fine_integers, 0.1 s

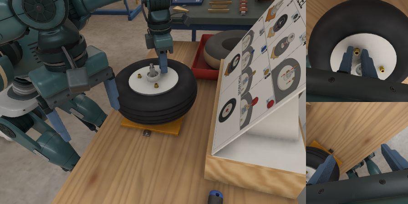R 460 -311 255, 1 0 -100, -50 -87 -1, 97. L 501 27 160, 0 0 -100, 45 -89 0, 18. Base. Camera 685 -541 529, -29 70 -65, 95 30 -10
46043,-31110,25513,-30316,8102,-111,9702,50138,2694,15985,30572,7217,-12,1804,0,0,0

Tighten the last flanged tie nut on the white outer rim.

46039,-31097,25525,-30317,8101,-115,9702,50132,2670,15990,27790,14641,-10,1803,12,2,3
